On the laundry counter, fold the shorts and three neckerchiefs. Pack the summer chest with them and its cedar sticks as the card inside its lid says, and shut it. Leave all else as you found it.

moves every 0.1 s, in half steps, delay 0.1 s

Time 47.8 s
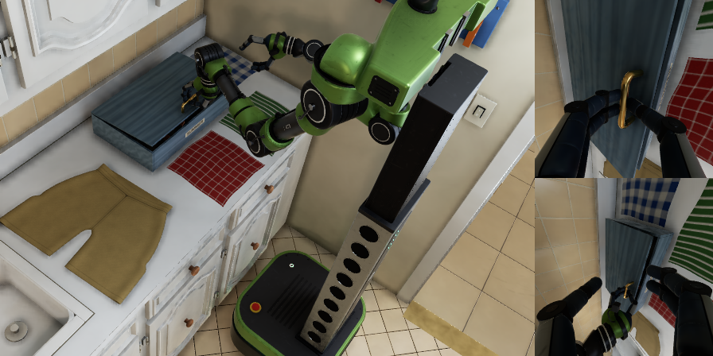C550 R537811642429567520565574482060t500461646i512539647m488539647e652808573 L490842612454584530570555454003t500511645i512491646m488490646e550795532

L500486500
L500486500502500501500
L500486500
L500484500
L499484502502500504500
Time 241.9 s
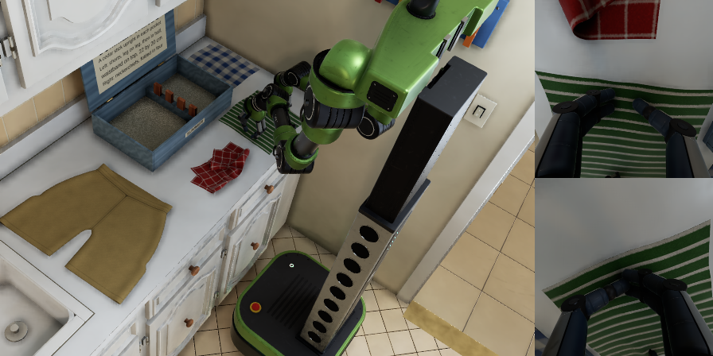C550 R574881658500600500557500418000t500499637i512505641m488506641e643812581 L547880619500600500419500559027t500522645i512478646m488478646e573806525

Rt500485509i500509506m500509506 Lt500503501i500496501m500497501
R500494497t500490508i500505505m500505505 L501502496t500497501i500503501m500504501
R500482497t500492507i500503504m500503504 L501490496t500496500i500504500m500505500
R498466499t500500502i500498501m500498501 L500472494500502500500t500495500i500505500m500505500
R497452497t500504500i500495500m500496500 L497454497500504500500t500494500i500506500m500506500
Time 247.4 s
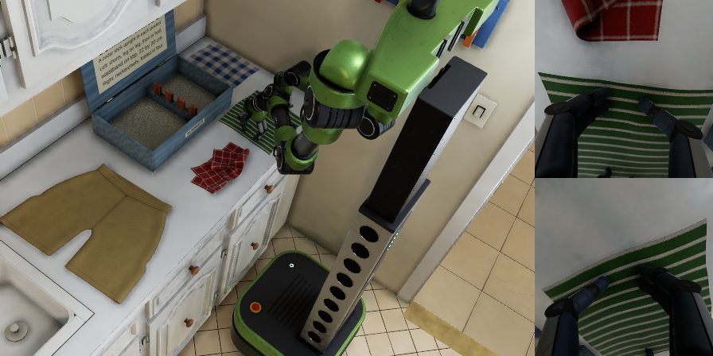C550 R574880657500600500557500418039t500471646i512528647m488528647e643812581 L548880618500600500419500559040t500529645i512472646m488472646e573806525

R500508500 Li500500501
L500508497
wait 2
L501508498498500499500
R500508500497500497500 L501508498498500496500
L500510497498500496500i500500501
R500506500497500497500
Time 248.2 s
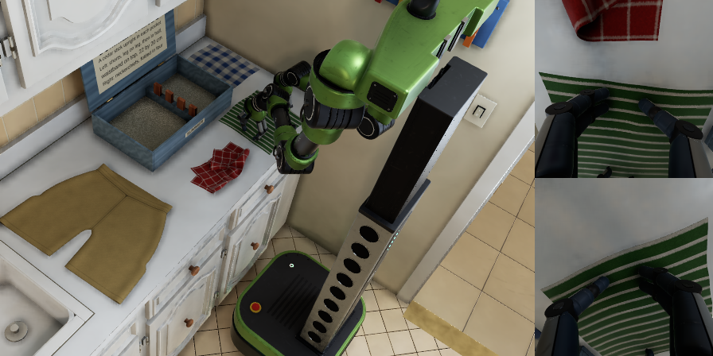C550 R574880657501600499557499418039t500471645i512528647m488528647e642812582 L548880618501600499419501559040t500529645i512472647m488472647e573806525

Rt500501500i500498499m500498499 Lt500499500i500502500m500501500
R501508498t500504499i500496499m500496499 L501510498498500499500t500496499i500504499m500504499
Rt500507499i500494499m500493499 L501508498t500492499i500507499m500506499
Rt500507499i500495499 Li500506499
R503506497t500504500 L501508496t500493499i500505499m500504499
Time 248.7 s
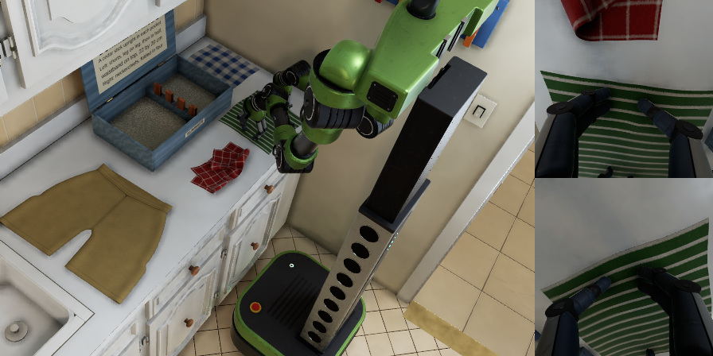C550 R574881657501600499557498418031t500475644i512524646m488524646e642812582 L547880619502600499419502559032t500525644i512476646m488476646e573806526

Rt500505499i500495499m500496499 L502510494t500494499i500505499m500504499
Rt500505499
R503506497t500503500i500497500 Lt500499500i500502500m500502500
R503506497i500500501m500499501 Li500500501m500500501
R503508497t500499501m500500501 L501510496t500502501
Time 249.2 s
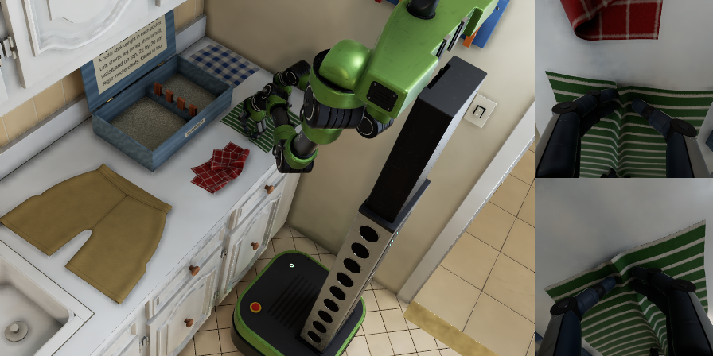C550 R574881657501600498557498418021t500481644i512519645m488519645e642812582 L548881619502600499419502559022t500520644i512481645m488480645e573806526

Li500499501m500499501
hold
R501508498t500499501 Lt500500501i500500501m500500501
Rt500498501i500502501m500502501
Ri500501501m500501501 Lt500498500i500501500m500502500
Rt500501500i500498500m500498500 L501510496t500495499i500504499m500504499
Rt500504499i500496499m500496499
R501506498t500505499i500496499m500496499 L501508496m500504499
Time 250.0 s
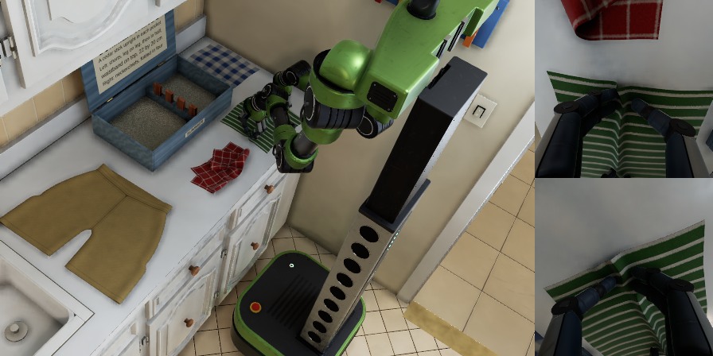C550 R574881657501600498557498418020t500481644i512518646m488518646e642812582 L548881619502600499419502559017t500517643i512483645m488483645e573805526

R503506497m500496499 L501508496t500497500i500503500
R503506497i500497500 Lm500502500
Rt500502500m500497500 L501510496t500498500m500502500
Rt500502500i500498500 Lt500498500i500502500m500502500
R501508498t500502500i500498500m500498500 Lt500499500i500501500m500501500
Ri500499500 Lt500500501i500500501m500500501
Rt500502500i500498500m500498500 Lt500498500i500501500m500501500
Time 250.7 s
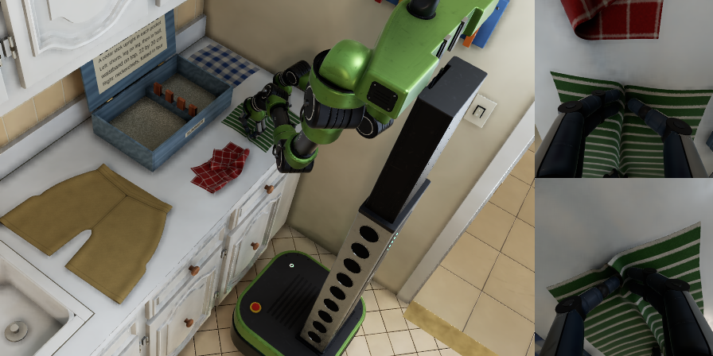C550 R574881657502600498557498418009t500487643i512513645m488513645e642812582 L548881619502600499419502559010t500514643i512487645m488486645e573805526

R501506498t500502500 Lm500502500
Rm500498500 Lt500497500i500502500
Rt500502500i500498500m500498500 Lm500502500
Rt500502500m500498500 Lt500497500i500502500
R501508498 Li500502500m500502500
Rt500502500i500499500m500498500
Ri500498500 Lt500497499i500502500m500502500
R501506498 Lm500502500
Rt500501500m500498500 Li500502500
Rt500502500 L500510494
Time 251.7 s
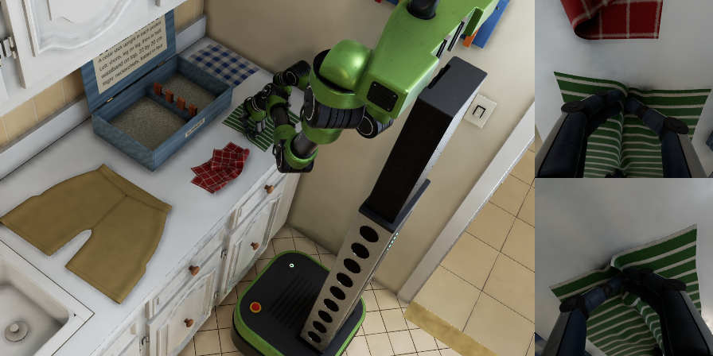C550 R574881657502600498557498418002t500490643i512509644m488510644e642812582 L548881619502600499419502559004t500511643i512490645m488489645e573805526

Ri500499500 Lm500502500
hold
Ri500498500m500498500
hold
Li500501500
Rt500502500i500498500
hold
Rt500507497i500495498m500495498 Lt500493497i500504498m500505498
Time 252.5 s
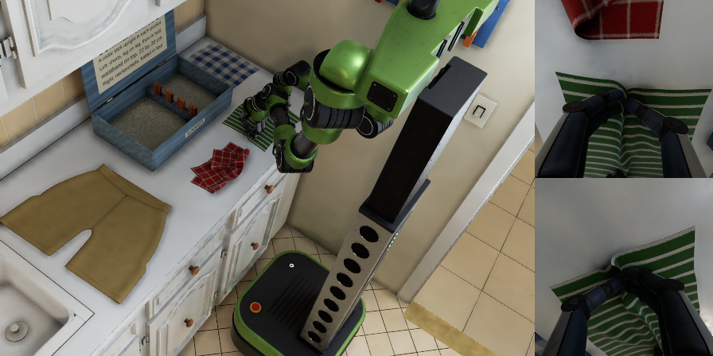C550 R574881657502600498557498418000t500491643i512508645m488508645e642812582 L548881619502600499419503559003t500510643i512491644m488490645e573805526

Rt500515492i500488495m500488495 Lt500485493i500511496m500511496
R503504497t500519489i500484493m500484493 L500506494t500481490i500514494m500515494
R503502500 L498502496i500513494m500514494
R503494500 L500496497t500482490i500513494
R501484498 L500486497m500513494
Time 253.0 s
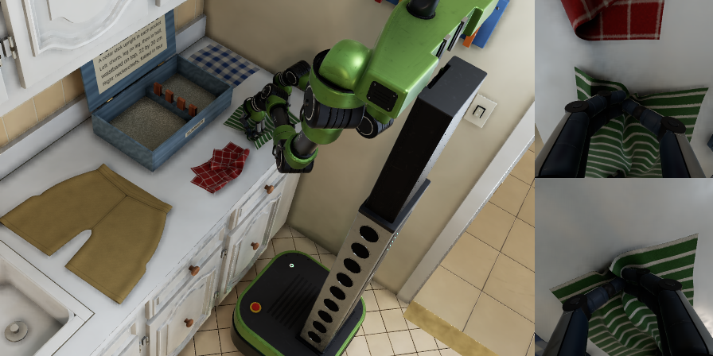C550 R574881657502600498557497418000t500494642i512505644m488506644e642812582 L548881619502600498419503559000t500506641i512495643m488494644e573806526

R498472499t500517490i500486493 L500474497500502500500i500513494
R497458500 L497460497500504500500t500484491
R497448500 L494448500500504500500
R496442502 L492442501500504500500
R493442502 L492442501499504502500
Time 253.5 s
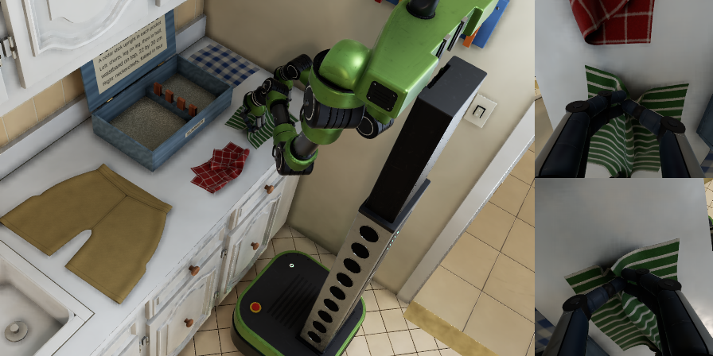C550 R573871657502600498557497418000t500494642i512505644m488505644e642812581 L547872619502600498421503561000t500505641i512495643m488494644e573806524

R492442503 L490444502
R489444504 L487444502500504500500
R486444504 L485444502500504500500
R482444505498498499500 L483444504
R479446506 L479444506500504500500
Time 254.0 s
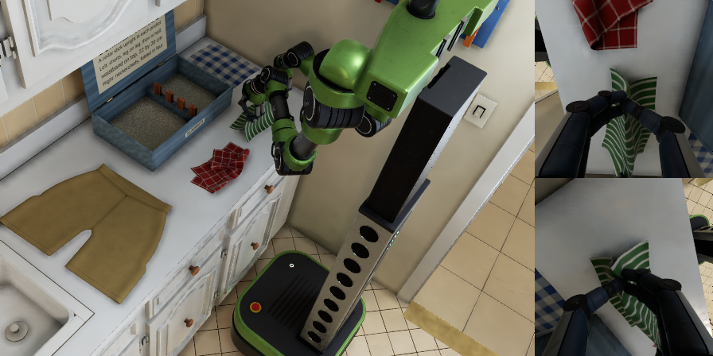C550 R571859659502600498558497418000t500494642i512505644m488505644e640812584 L544859619502600498422503563000t500505641i512495643m488494644e572806525

R479450506 L478448507
R480458504 L481458507
R486470504 L487472502498502499500
R492484501m500486493 L493486499
hold
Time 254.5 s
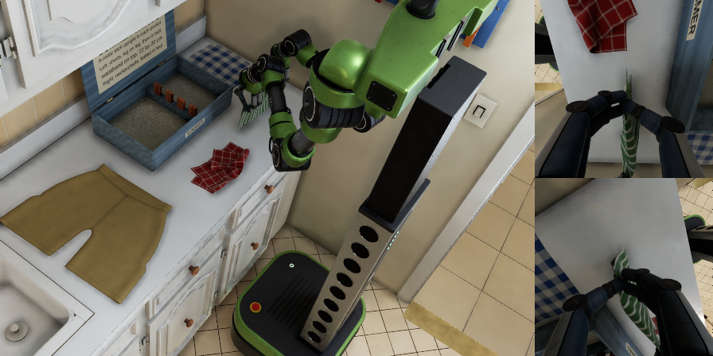C550 R567850660502600497558497419000t500494642i512505644m488505644e636812588 L540850621502600498423503564000t500505641i512495643m488494644e570805527

Lm500513494
L501500498
hold
hold
hold
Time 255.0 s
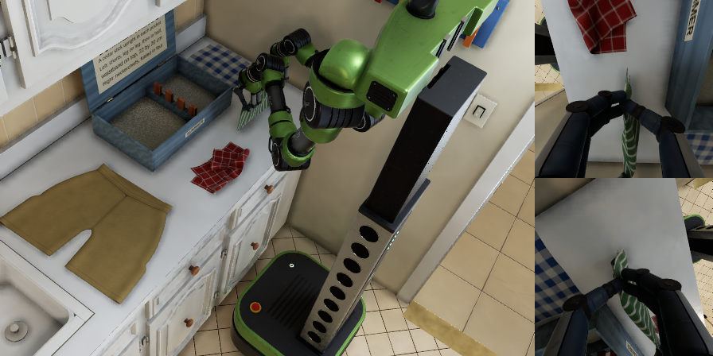C550 R566850660502600497558496419000t500494642i512505644m488505644e636812588 L540850621502600497424503564000t500505641i512495643m488494644e570805527

L501502498502500501500
hold
hold
Lt500484491
hold
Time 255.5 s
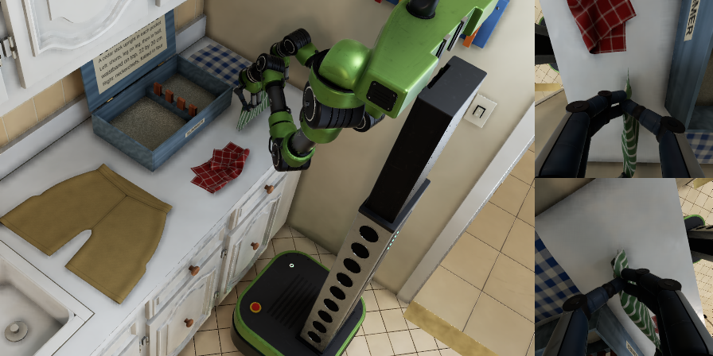C550 R566850660502600497558496419000t500494642i512505644m488505644e636812588 L540850621502600498424503564000t500505641i512495643m488494644e570805527

hold
hold
R504508498503498505500 L503508497503500503500
R507516498506500508500 L504516495506500508500
R512528495511500515500 L508528494509498514500
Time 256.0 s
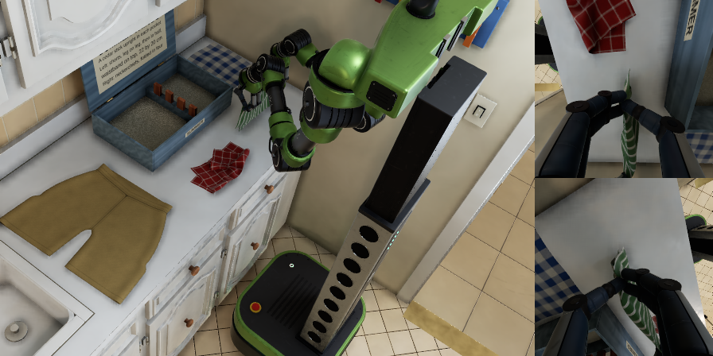C550 R567851660500600499558499419000t500494642i512505644m488505644e637812586 L540851621500600499424501564000t500505641i512495643m488494644e571805526

R515534492514500518500 L512536492514498518500
R518538489512500516500 L515540489512498516500
R519538487509500514500 L518540486511498512500
R522538484508500509500 L519538485508498509500
R526538483506500508500 L521538482506500508500
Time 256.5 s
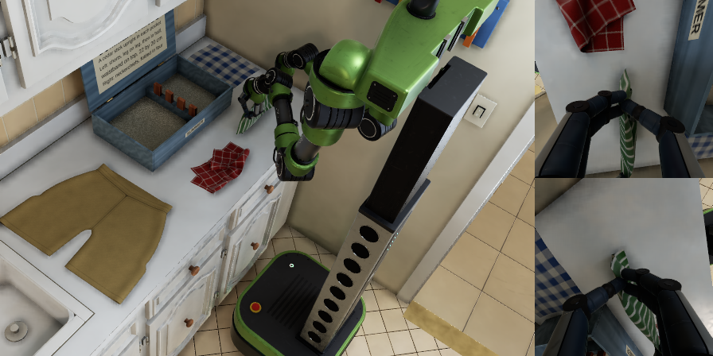C550 R570859658489599506558511419000t500494642i512505644m488505644e645812578 L543859619489599507423487563000t500505641i512495643m488494644e574808519

R527536481505500507500 L526534480505500507500
R528534480506500508500 L530534478505500507500
R528532477506500508500 L531532477505498507500
R530532475508500507500 L530532475506498508500
R530532478506500505500 L528530477508500507500
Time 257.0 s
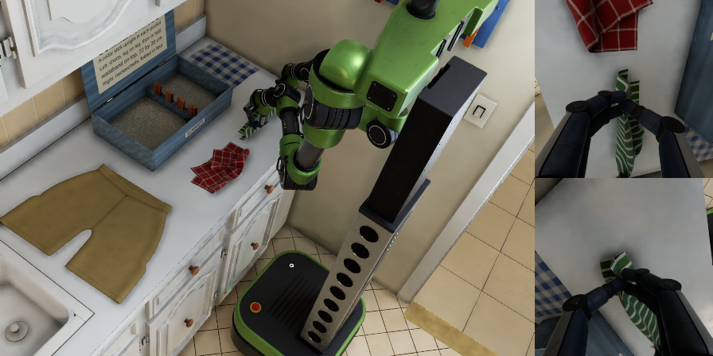C550 R576866654484598511557518420000t500495642i512505644m488505644e653811570 L548866615484598511424481561000t500505641i512495643m488494644e577810512

R530532478506500508500 L528532477508500507500
R530530478506502508500 L530532478506500508500
R528530477506502508500 L530532478506498508500
R527530476508502507500 L530530478506498508500
R525528477508502507500 L528528477506498508500
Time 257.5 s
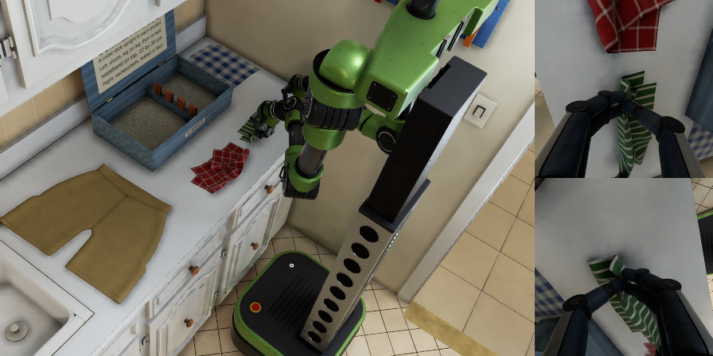C550 R582872649479596515555525421000t500495641i512505644m488505644e659809562 L555873610478596516425473560000t500505641i512495644m488494644e578811506

R517520483 L530528475506500508500
L527526478505500507500
R503504497t500517491 L520520483505500504500
hold
hold
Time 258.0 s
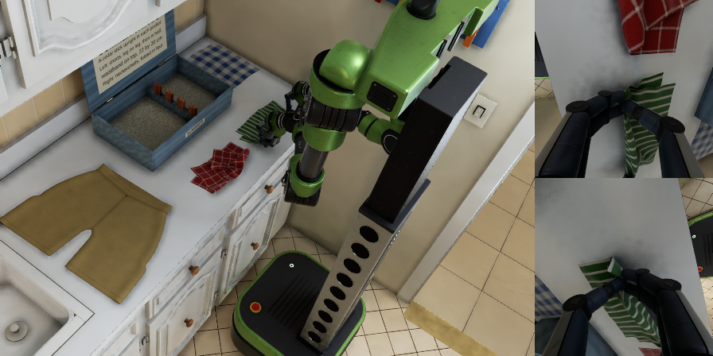C550 R584875647477596518554528421000t500495642i512505644m488506644e661808559 L559877607473595519426467559000t500505641i512495644m488494644e579812502

R500502500 L500502500500500500500
L500502500
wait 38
R504504495503500500500 L503502497502500501500
R509508492506502500500 L505504494
R516512488510504495500 L509506489503500505500
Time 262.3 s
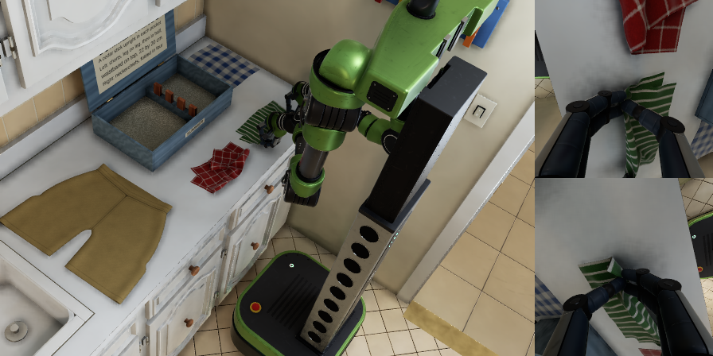C550 R585875647477596519554528421000t500495642i512505644m488506644e662808559 L560877607473594519426467558000t500505641i512495644m488494644e579812502

R522514484512506495500 L511506488503500505500
R523514483512506495500 L513506488503500505500
R524512481513504498500 L513504488503500505500
R526510483511504499500 L515504486
R526508483509504502500 L513504488503500503500
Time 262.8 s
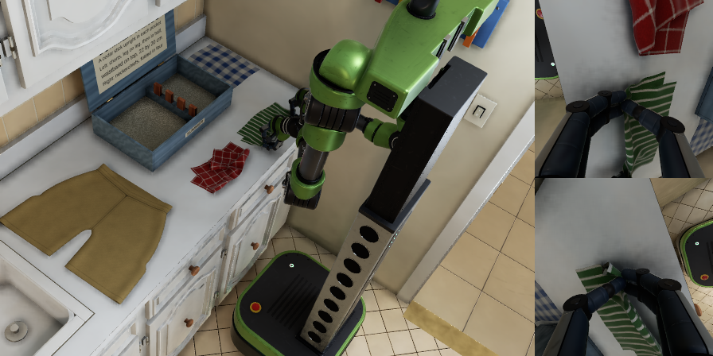C550 R590877643481594528552534422000t500495642i512505644m488506644e668806556 L562878604469593522427462558000t500505641i512495644m488494644e579812499

R522506484507502504500 L512504489
R516504488 L509504492502500501500
R511504494
R505502497
hold
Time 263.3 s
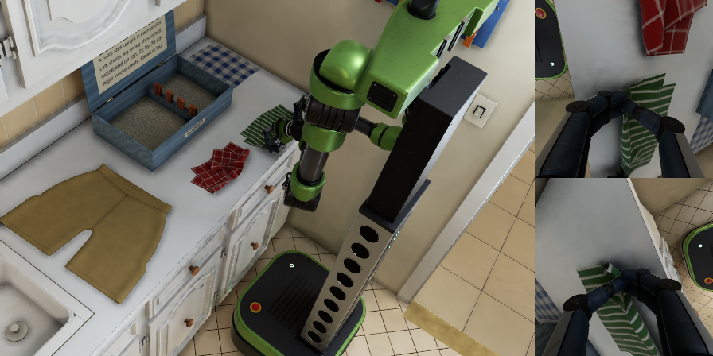C550 R593878641479593531551537422000t500495642i512505644m488506644e670804553 L564878603468592523428461557000t500505641i512495644m488494644e579812498

hold
hold
R504502498502502501500 L503502497
R505504497 L504502495
R507504495 L507502492
R507504495 L507502492
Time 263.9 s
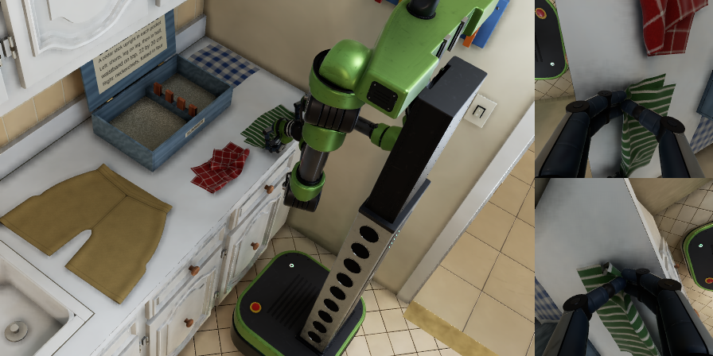C550 R593878641479593532550538422000t500495642i512505644m488506644e671803552 L565878603468592523428461557000t500505641i512495644m488494644e579812498

R508502494t500511495i500491496m500491496 L508502494t500490495i500508496m500509496
R508502494t500499500i500502500m500501500 L507502495t500503502i500497501m500498501
R508502494t500487503i500512502m500511502 L508502494t500513504i500488503m500489503
R510502495t500488504i500510502m500510502 L509502492
R511498494t500483503i500515502m500515502 L509500492t500516503i500486502m500486502
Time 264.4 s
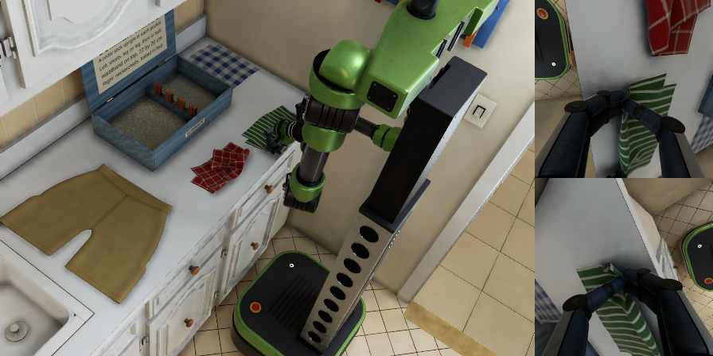C550 R595878640479593532550538422004t500489643i512511645m488510645e672803551 L566878601468592523428461557005t500511644i512489645m488489646e579812497

R511494491t500493501i500506501m500507501 L511496491t500506502i500494501m500495501
R512488489t500493500i500507500m500507500 L511488491t500507500i500493500m500493500
R512482489i500504500m500504500 L514480491m500496500
R511476491t500497500i500504500m500504500 L512474492t500504500i500496500m500496500
R508470494498500499500t500497500i500504500m500504500 L509470492t500503500i500497500m500497500
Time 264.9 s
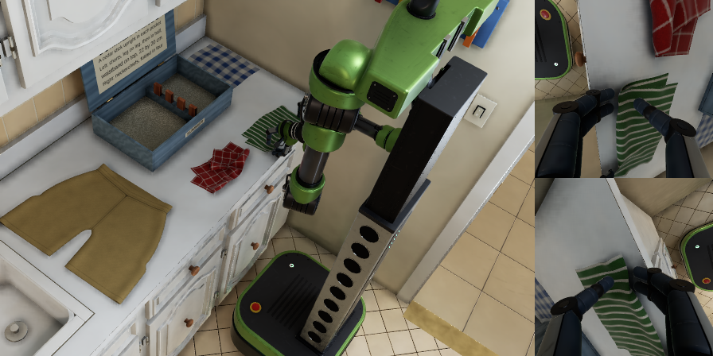C550 R597876638479592532550538422028t500476645i512522646m488522647e674801548 L569876600468592523428461557029t500523645i512478646m488478647e579812495

R505464497497502497500 L504466495497500497500
R500460500491504495500 L501464498494498492500
R492460506484510491500 L492466506488498484500t500501500i500499500m500499500
R481462513478514489500 L484470515483496477500
R467468519475516486500 L472476523481496473500
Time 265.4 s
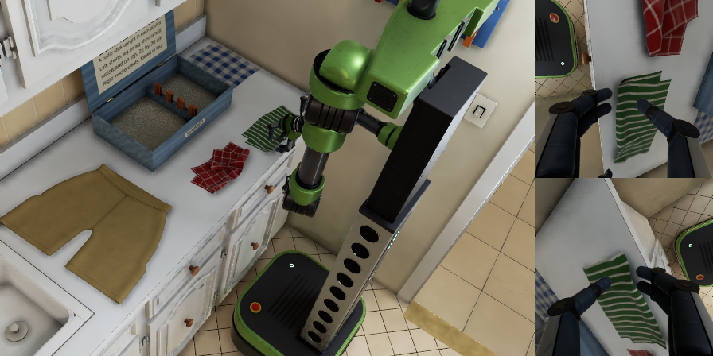C550 R598867638483595527548531418034t500474645i512525646m488525647e673802549 L569868599474595518425468558033t500526645i512475647m488475647e579812496

R459474523473516485500 L464482529481496473500
R458480524476514487500 L464488529484498476500
R464488519481512489500 L468494525487498481500
R477494511 L480498514
hold
